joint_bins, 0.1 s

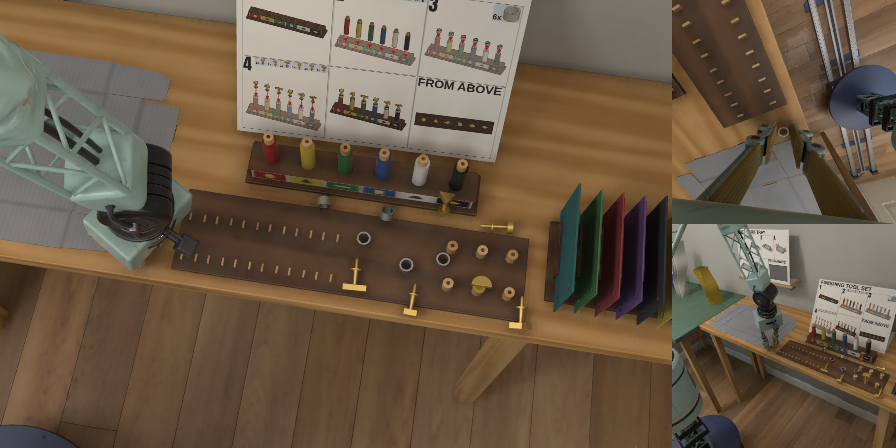R joints 33 37 130 37 21 -138, 534 -246 29, 6 21 -97, -93 36 2, 29. Torso joints 148. Base. Camera 216 -661 1278, 33 11 -94, 31 -95 0

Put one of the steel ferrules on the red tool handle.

128 128 128 128 128 128 0 128 128 128 128
